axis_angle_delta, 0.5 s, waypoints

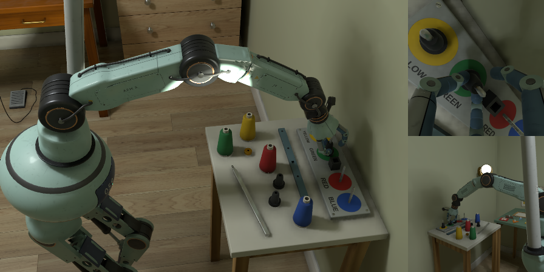R 702 255 51, 38 17 -91, 64 -76 13, 29, tips 0 -19 147, 28 16 147, -14 10 147. Base. Camera 537 -908 1198, -14 69 -71, 98 21 0

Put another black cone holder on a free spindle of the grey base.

position: 0.0 0.0 0.0; rotation: -0.27 -0.15 0.95 0.5; gripper: 5.0; thumb: 0.0 -1.6 -0.1; index: 0.0 0.0 0.0; middle: -1.3 0.7 -0.1
base: 0.1 0.0 0.0
